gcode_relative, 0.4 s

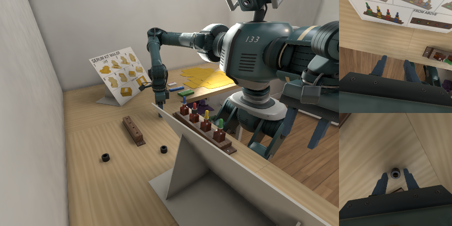R 385 -200 24, 0 -1 -100, -39 -92 0, 44. L 292 362 193, 1 0 -100, 0 -100 0, 47. Base. Camera 708 501 454, -41 -77 -49, -87 49 -4

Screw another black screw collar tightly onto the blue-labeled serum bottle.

T1 G91 G1 X0.1 Y-0.3 Z-7.5
